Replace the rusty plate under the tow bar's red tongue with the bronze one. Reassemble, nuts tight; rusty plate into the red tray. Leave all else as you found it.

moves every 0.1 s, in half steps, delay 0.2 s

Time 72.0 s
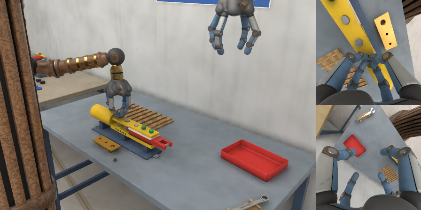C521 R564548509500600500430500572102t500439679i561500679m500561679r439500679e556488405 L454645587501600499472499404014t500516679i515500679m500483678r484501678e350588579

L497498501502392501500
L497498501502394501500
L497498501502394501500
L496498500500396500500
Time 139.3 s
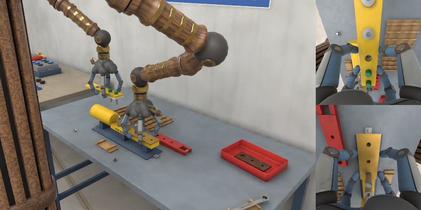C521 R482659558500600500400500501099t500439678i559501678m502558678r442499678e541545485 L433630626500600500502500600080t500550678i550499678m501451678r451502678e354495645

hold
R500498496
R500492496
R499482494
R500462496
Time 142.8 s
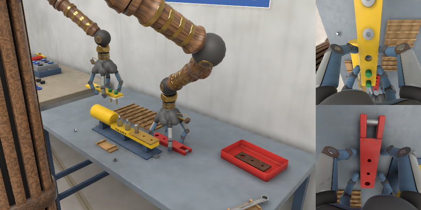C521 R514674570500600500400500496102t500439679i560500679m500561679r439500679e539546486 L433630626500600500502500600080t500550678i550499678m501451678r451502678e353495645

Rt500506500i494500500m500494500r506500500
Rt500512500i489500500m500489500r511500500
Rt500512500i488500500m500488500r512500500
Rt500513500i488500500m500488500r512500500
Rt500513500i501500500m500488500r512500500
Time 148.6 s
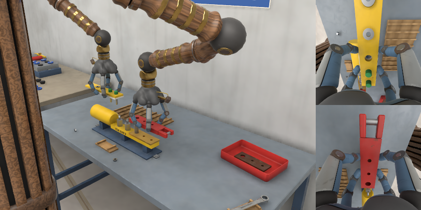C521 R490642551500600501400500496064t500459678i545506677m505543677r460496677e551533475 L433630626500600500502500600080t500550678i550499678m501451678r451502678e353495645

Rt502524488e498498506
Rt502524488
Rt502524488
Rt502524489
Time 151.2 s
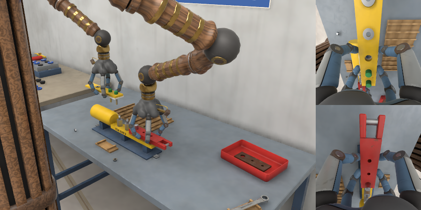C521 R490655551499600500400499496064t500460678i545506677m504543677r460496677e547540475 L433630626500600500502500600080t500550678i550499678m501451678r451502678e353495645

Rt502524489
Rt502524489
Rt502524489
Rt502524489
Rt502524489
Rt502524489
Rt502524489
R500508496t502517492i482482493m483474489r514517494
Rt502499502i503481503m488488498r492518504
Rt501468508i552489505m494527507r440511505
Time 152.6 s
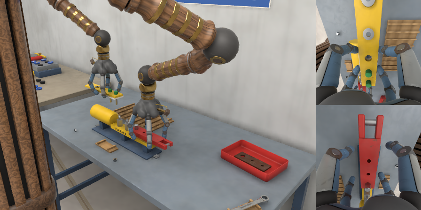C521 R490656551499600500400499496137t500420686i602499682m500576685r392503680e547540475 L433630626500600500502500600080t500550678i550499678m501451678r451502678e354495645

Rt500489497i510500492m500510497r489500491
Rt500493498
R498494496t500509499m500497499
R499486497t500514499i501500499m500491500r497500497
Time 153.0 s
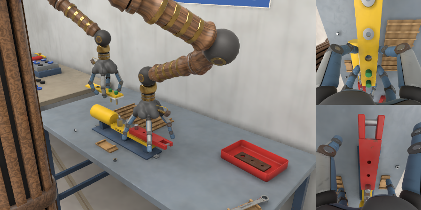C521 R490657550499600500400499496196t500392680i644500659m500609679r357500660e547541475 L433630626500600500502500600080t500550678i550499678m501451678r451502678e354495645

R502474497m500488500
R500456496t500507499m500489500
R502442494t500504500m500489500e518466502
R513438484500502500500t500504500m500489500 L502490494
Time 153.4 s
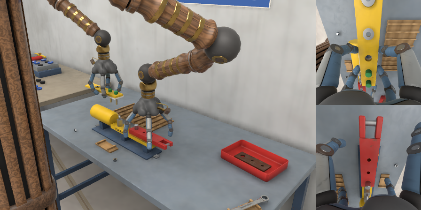C521 R490651550499600500400499496172t500406679i645500659m500597679r358500661e548538474 L433630626500600500502500600080t500550678i550499678m501451678r451502678e353495645

R528442471t500505500m500489500 L504490491
R548450452t500506500m500489500 L511490479
R563460439t500507500m500489500 L521488464
R573468431500502500500t500508500m500489500 L534488448
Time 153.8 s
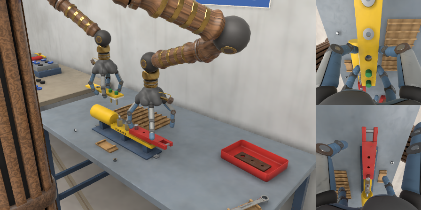C521 R496638545500600500400500497152t500412679i644500659m500584679r358500661e555529467 L434630624500600500502500600080t500550678i550499678m501451678r451502678e355496645

R578474427500504500500t500508500m500489500 L541490436
R580480423t500508500m500488500 L546490432
R579484422498502499500t500507500m500488500e514448419 L547490428
R578486424498502499500t500508500m500488500e509448423 L547490428
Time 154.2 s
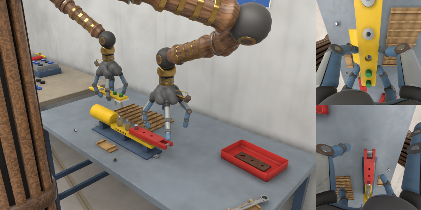C521 R513633529500600501400500499129t500422679i644500659m500570679r358500661e560518446 L443630612500600500502500600080t500550678i550499678m501451678r451502678e364501646

R578488427t500508500m500488500e503452421 L547490428
R577488428500504500500t500511500m500488500e498454425 L547492428
R568488435t500512500m500494500e495460437 L547492428
R549492450t500512500m500494500 L547490428
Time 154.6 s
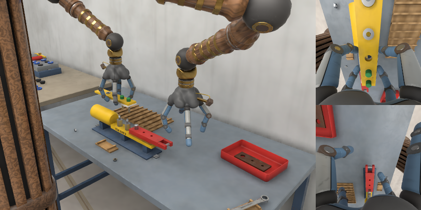C521 R531630513500600501400500500104t500432679i644500659m500556679r358500661e561507427 L454630596499600500502500600080t500550678i550499678m501451678r451502678e378507644

R528494471t500512500 L546490429
R510496488t500502499m500496499 L546492429e572526480
Rt500508498i499500501m500486496r498500498 L544490431e575522477
R497498501t500504500i502500498m500499500r496500496 L544492431e574522474
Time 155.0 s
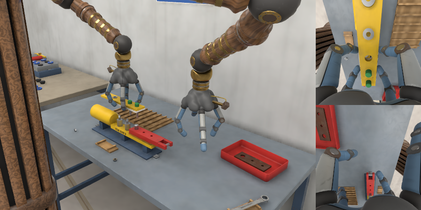C521 R539629505500600501400500501085t500446679i644500659m500551679r358500661e560503419 L463630582499600500502500600080t500550678i550499678m501451678r451502678e389512641

Rt500506499i501500499m500493498r497500497 L542492434e568520472
Rt500501501i502500498m500507502r493500494 L536496440e561518472
Ri503500497m500505501r495500496 L528502454e550516475
Rr495500496 L516514468e532520480
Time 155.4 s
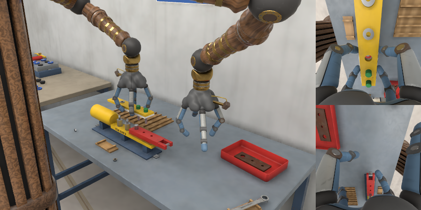C521 R539629505500600501400500501074t500451678i644500660m500544677r360500662e560502419 L474630567499600500502500600080t500550678i550499678m501451678r451502678e405518636

L507520485e519518486
L500520496e508514491
Rr499500499 L496514500e504510493
L497506501e505504496
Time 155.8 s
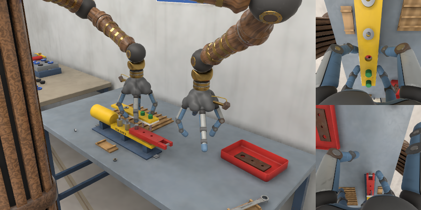C521 R539629505500600501400500501079t500450679i644500660m500549679r355500659e560503419 L478635561499600500502500600080t500550678i550499678m501451678r451502678e412523631

Rr498500498 L498500499e505504496
L497494498e506498499
Le506496499
Rr497500497
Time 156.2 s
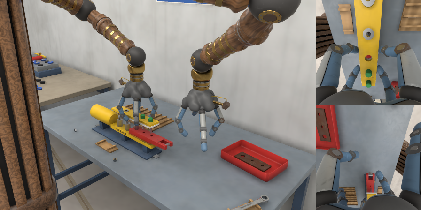C521 R539629506500600500400500501080t500450679i644500660m500549679r356500659e560502419 L478638561499600500502500600080t500550678i550499678m501451678r451502678e412526630

hold
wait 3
R494498501 L494492501
R493496503 L493492503
hold
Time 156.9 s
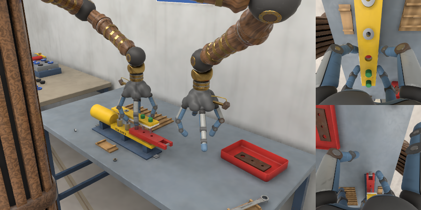C521 R539629505500600501400500501080t500450679i644500660m500549679r356500660e560503419 L478638561499600500502500600080t500550678i550499678m501451678r451502678e412526630

hold
hold
L498492499502498501500
L500496500
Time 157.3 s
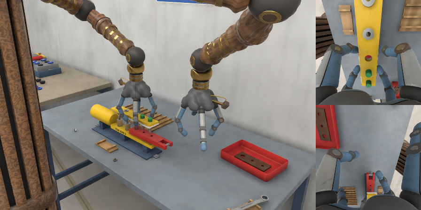C521 R539629506500600501400500501080t500450679i644500660m500549679r356500660e560503420 L477638562500600500502500600080t500550678i550499678m501451678r451502678e411526630

L500500500
R496498500 L500502500503500502500e513500494
L500506500e514502493
L500508500e509504494
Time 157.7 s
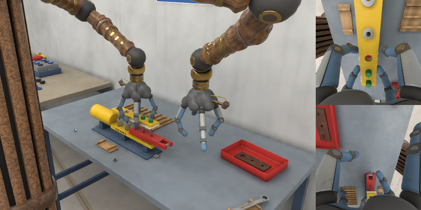C521 R539629506500600501400500501080t500450679i644500660m500549679r356500660e560503420 L478640562499600501501499600080t500550678i550499678m501451678r451502678e413527629

L497510501e506506494
L497512501e505506496
L496512500e506508494
L496510500e504508493
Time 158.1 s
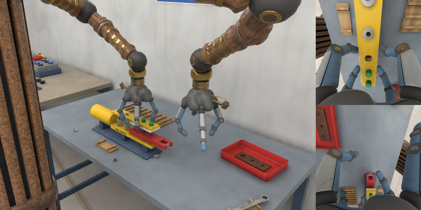C521 R538629506500600501400500501080t500450679i644500660m500549679r356500660e560503420 L478645562498600501501499600080t500550678i550499678m501451678r451502678e413529628

L498510499e504508493
L497512501e506506494
L496512500e506506494
L496510500e506506494
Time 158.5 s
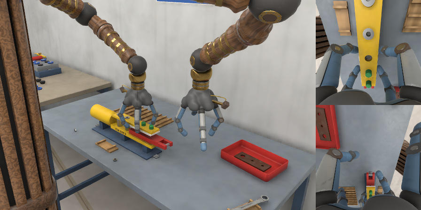C521 R538629506500600501400500501080t500450679i644500660m500549679r356500660e560503420 L478648562499600501501499600080t500550678i550499678m501451678r451502678e413531627

L496506500e506506494
L497504498e505504496
Le507500497
hold
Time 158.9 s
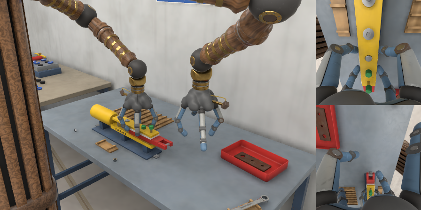C521 R538629506500600501400500501080t500450679i644500660m500549679r356500660e560503420 L478652562499600501501499600080t500550678i550499678m501451678r451502678e413533626

hold
hold
L497492501
hold
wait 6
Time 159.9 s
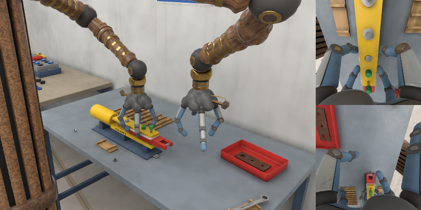C521 R538629506500600501400500501080t500450679i644500660m500549679r356500660e560503420 L478652562499600501501499600080t500550678i550499678m501451678r451502678e414533626

L496498500500500500500t501490497i486507495m493512496r512493496
Lt500497499i496503499m497504499r504497499
Lt500501500i501500500m500499500r499500500
Lt500501500i501500500m500499500r499500500
Lt500502500i502501500m499498500r498499500
Lt500502500i502501500m499498500r498499500
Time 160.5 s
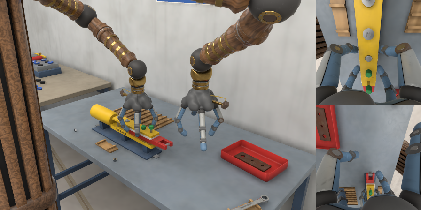C521 R538629506500600501400500501080t500450679i644500660m500549679r356500660e560503420 L478652562499600501501499600084t500553679i552498679m502449678r449503678e413533626

Lt500506500i507501500m499493500r493498500
Lt500507500i507501500m499493500r492497500
Lt500505500i505501500
Lt500501500r498499500
Lm499499500
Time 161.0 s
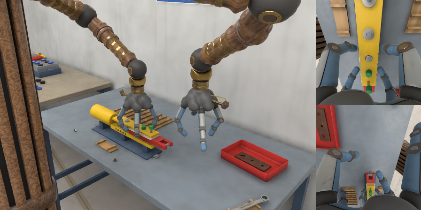C521 R538629506500600501400500501080t500450679i644500660m500549679r356500660e560503420 L478652562498600501501499600097t500559679i558499679m501443678r442500679e413533626

L498500499
L498498499
L498486499
L497470501
L497456501
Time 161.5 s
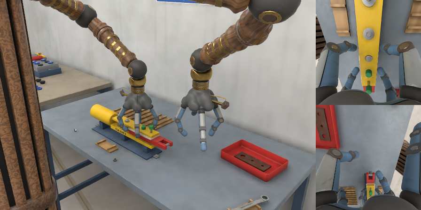C521 R538629506500600501400500501080t500450679i644500660m500549679r356500660e560503420 L478651561499600501501499600098t500559679i559500679m500441678r441500679e414533626

L496448500
L497448501
L497452501
L497464501500500500500
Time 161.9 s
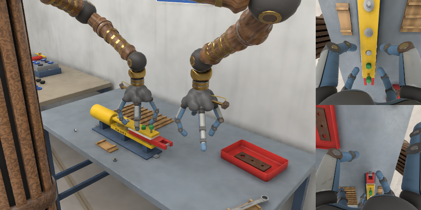C521 R538629506500600501400500501080t500450679i644500660m500549679r356500660e560503420 L478641561499600501501499600098t500559679i559500679m500441678r441500679e413527629

L498478499
L496490500
hold
L497500501
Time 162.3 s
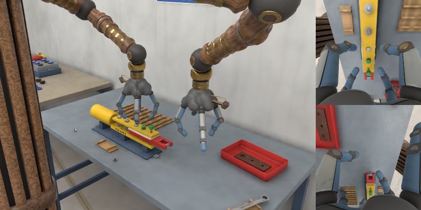C521 R538629506500600501400500501080t500450679i644500660m500549679r356500660e560503420 L478635561499600501501499600098t500559679i559500679m500441678r441500679e412525630

hold
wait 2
L499498494t500494500i494500500m500505500r506500500
L500498488t500488500i488500500m500511500r511500500e512498496
L502498482t500488500i488500500m500511500r511500500e517500492
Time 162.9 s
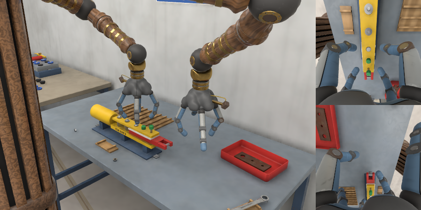C521 R538629506500600501400500501080t500450679i644500660m500549679r356500660e560503420 L478635561499600501501499600098t500559679i559500679m500442678r441500679e413525630

L505498477t500488500i488500500m500511500r511500500e516506489
L507500474t500488500i488500500m500511500r511500500e516508489
L508500469498500499500t500490500i489500500m500511500r511500500e520508487
L506498468t500495500i495500500m500505500r504500500
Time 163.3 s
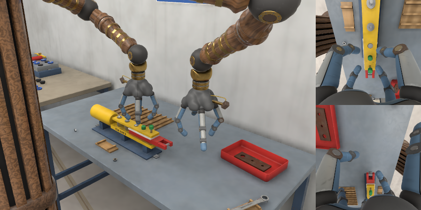C521 R538629506500600501400500501080t500450679i644500660m500549679r356500660e560503420 L480635556499600501501499600067t500542679i543500679m500456679r456500679e417526628

L507498471t500497500i496500500m500504500r505500500
L507498471t500498499i497500499m500502499r502500499
L506498473499500497500t500494498i490500497m500509497r509500497
L503500481t500499500i499500500m500499500r500500501
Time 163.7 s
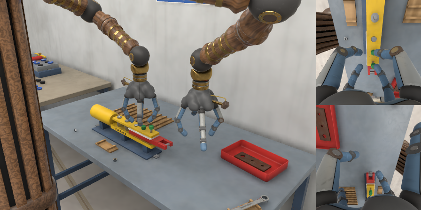C521 R538629506500600501400500501080t500450679i644500660m500549679r356500660e560503420 L482635550499600501501499600055t500536679i537500679m500462679r462500679e420527625

L500500488t500496499i494500498m500505499r506500499
L499498494t500503501i504500501m500498502r498500501
Lr499500501
hold
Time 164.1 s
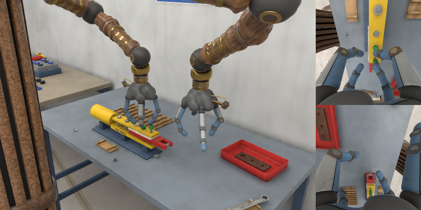C521 R538629506500600501400500501080t500450679i644500660m500549679r356500660e560503420 L483635547500600500501500600047t500532678i531500677m500466677r467500678e423529623

hold
hold
L497502501
L500506500
L500508500
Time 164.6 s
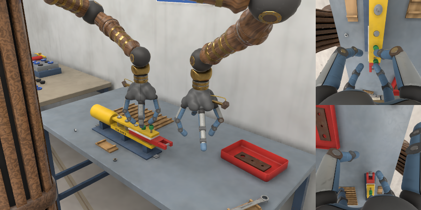C521 R538629506500600501400500501080t500450679i644500660m500549679r356500660e560503420 L483635547500600500501500600051t500535679i535500678m500465679r465500679e423529623

L500510500
L500510500
L499510502
L497512501
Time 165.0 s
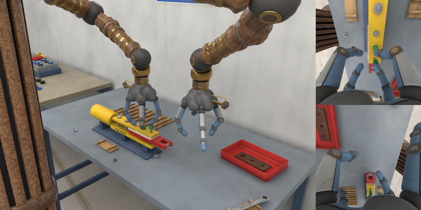C521 R538629506500600501400500501080t500450679i644500660m500549679r356500660e560503420 L484637547500600500501500600051t500535679i535500678m500465679r465500679e423530622

L497508501
L497508501
L497508501
L498508499
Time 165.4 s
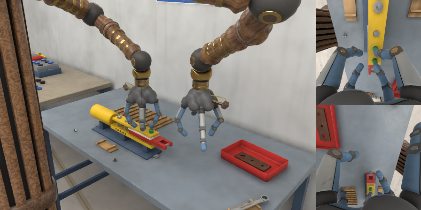C521 R538629506500600501400500501080t500450679i644500660m500549679r356500660e560503420 L484640547500600500501500600051t500535679i535500678m500465679r465500679e423531622

L498508499
L496508500
L496508500
L496508500
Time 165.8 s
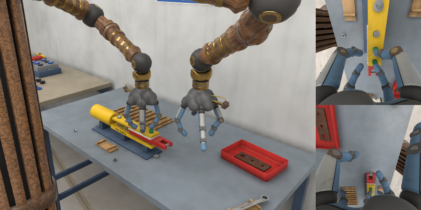C521 R538629506500600501400500501080t500450679i644500660m500549679r356500660e560503420 L484642547500600500501500600051t500535679i535500678m500465679r465500679e423532621

L496510500
hold
Lt500501501r498500501
hold
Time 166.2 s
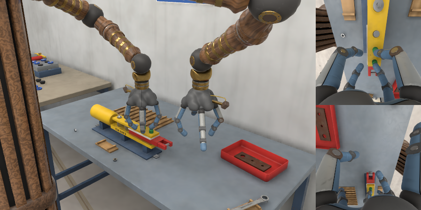C521 R538629506500600501400500501080t500450679i644500660m500549679r356500660e560503420 L484642547501600501501499600051t500535678i535500678m500465679r466500678e423532621

Lr498501501
L496506500
L496500500t500502502r497501502
L496490500
L496476500
L496468500r500500499e505478508
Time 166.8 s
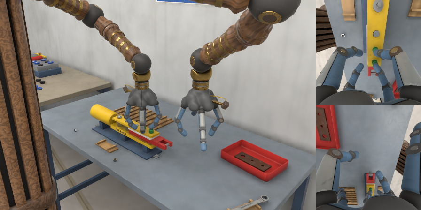C521 R538629506500600501400500501080t500450679i644500660m500549679r356500660e560503420 L484642547500600501501499600051t500535679i535500678m500465679r465500679e423532621

L496474500t500499499r501500499
L497484501
L497492498r501500500
hold
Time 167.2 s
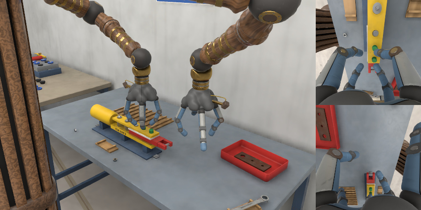C521 R538629506500600501400500501080t500450679i644500660m500549679r356500660e560503420 L484636547500600500501500600051t500535679i535500678m500465679r464500679e423529623

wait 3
Lt500501500i502500501m500499500r498500501
Lt500515504i521500506m500486504r483500505
Lt500536507i554500506m500460507r451500506
Lt500561502i581500494m500443503r407500488
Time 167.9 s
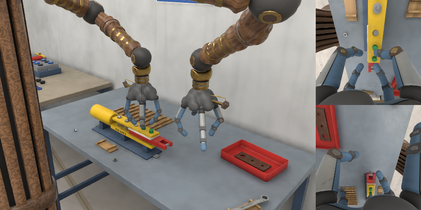C521 R538629506500600501400500501080t500450679i644500660m500549679r356500660e560503420 L484636547500600500501500600053t500536679i536500679m500464679r464500679e423529623

Lt500550499i582500480m500443497r417500481
Lt500537493i552501480m500460493r447500479
Lt500514495i524500486r478500486
Lt500509497i512500491m500492497r486500489
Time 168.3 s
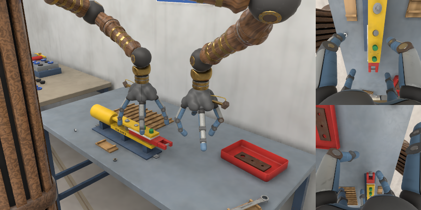C521 R538629506500600501400500501080t500450679i644500660m500549679r356500660e560503420 L484636547500600500501500600162t500593684i613500678m500411684r382500677e423529623

Li512500491r489500491
L494498501t500493500m500503500
L485500509500504500500t500485500m500509500
L470500517500508500500t500488500m500511500
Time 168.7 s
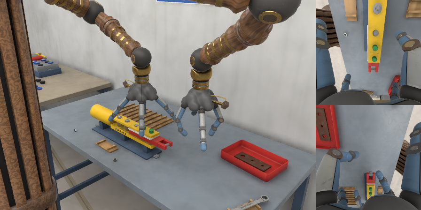C521 R538629506500600501400500501080t500450679i644500660m500549679r356500660e560503420 L484636547500600500501500600196t500609679i642500661m500390679r357500660e423529623

L449502527500514500500t500493499m500510499
L432502535500520500500t500496499m500510499
L425502542500522500500t500496500m500511500
L422502543500522500500t500495500m500512500
